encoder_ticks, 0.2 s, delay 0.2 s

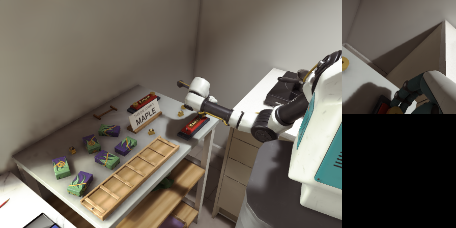R joints 19 20 75 -18 -95 91, 438 -485 904, 2 1 -100, -15 -99 -1, 18, tips 14 30 124, 23 63 125, 7 62 125, -10 42 56, -22 41 52. Torso joints 462. Base. Camera 144 561 1654, 33 -75 -58, -90 -43 4
2265,2270,2896,1839,968,3081,18,14,30,124,23,63,125,7,62,125,-10,42,56,-22,41,52,462,0,0,2048

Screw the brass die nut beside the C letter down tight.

2504,2252,2535,1890,805,3532,4,17,45,120,22,55,122,6,56,122,-10,42,56,-21,41,52,462,0,0,2048
